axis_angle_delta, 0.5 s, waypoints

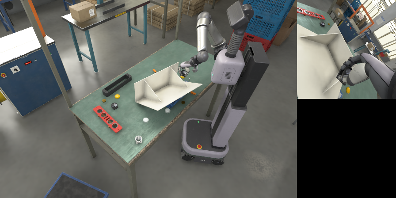R 340 84 1055, 0 0 -100, 91 -41 0, 17, tips 10 21 104, 19 45 103, 4 56 105, -8 36 47. Base. Camera 428 1137 1915, 9 -67 -74, -99 -15 1

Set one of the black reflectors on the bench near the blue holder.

position: -0.2 -0.1 0.1; rotation: -0.07 -0.98 -0.18 0.1; gripper: 0.2; thumb: 0.1 1.5 -0.4; index: 0.0 0.0 0.0; middle: 0.0 -1.3 -0.5; ring: 0.0 -0.1 0.1
base: -13.2 1.0 -14.5
